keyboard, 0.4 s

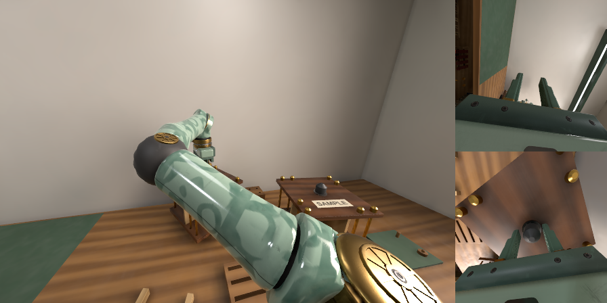R -94 273 544, 0 100 1, -43 -1 90, 46. L -570 236 -313, -35 0 94, 0 -100 0, 34. Base. Head -60 18. Camera 1244, 0 30 95, 100 0 0

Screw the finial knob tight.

R> a1 r15
